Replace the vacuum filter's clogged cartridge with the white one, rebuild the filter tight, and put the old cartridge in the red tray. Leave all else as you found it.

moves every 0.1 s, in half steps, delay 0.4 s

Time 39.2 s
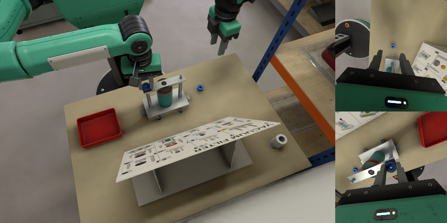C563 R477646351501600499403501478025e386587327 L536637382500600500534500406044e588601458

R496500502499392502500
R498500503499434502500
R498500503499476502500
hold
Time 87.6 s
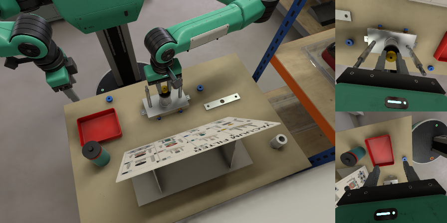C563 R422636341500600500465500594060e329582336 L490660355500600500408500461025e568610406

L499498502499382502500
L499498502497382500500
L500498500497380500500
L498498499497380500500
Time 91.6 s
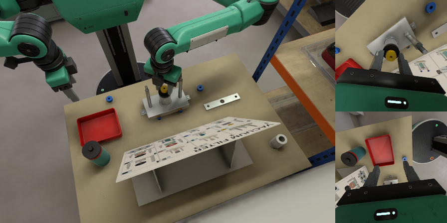C563 R422636341500600499465501594060e329582336 L490660355500600500585500447036e568612406

L500498503500620500500
L500498503500618500500e500494500
L500498503498618499500
L499498502498620499500
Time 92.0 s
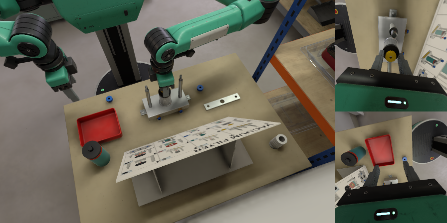C563 R422636341500600499465501594060e329582336 L490660355500600500513500401036e568611406

L499500502501620498500
L499498502501610498464
L500498503501568498500
L500498503500526500500
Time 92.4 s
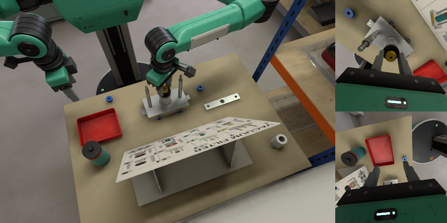C563 R422636341500600499465501594060e329582336 L490660355500600499431499428036e568610407

hold
L500498503500492500500
L500498503500450500500
L500498503500406500500e498498499
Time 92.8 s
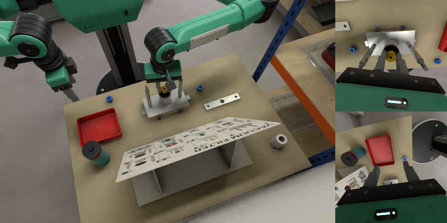C563 R422636341500600499465501594060e329582336 L490660355500600500400500493025e568610406

L500498503500384500500
L499498502499380502500
L499498502499382502500
L499498502499380502500e502502501
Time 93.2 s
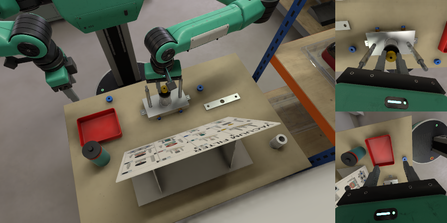C563 R422636341500600499465501594060e329582336 L490660355500600500402500481025e568610406

L499498502499382502500
L499498502499380502500
L499498502497378500500
L498498499497382500500
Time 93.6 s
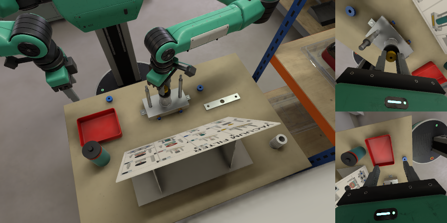C563 R422636341500600499465501594060e329581336 L490660355500600500452500412025e568610406

L498498499497380500500e502502501
L498498499497380500500
L498498499497380500500
L500498500497380500500
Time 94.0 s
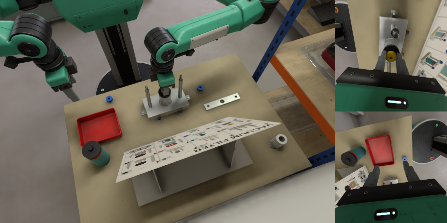C563 R422636341500600499465501594060e329581336 L490660356500600501537500407025e568611406

L501498498497380500500e500502500
L501498498498380499500
L501498498498380499500
L501498498498380499500
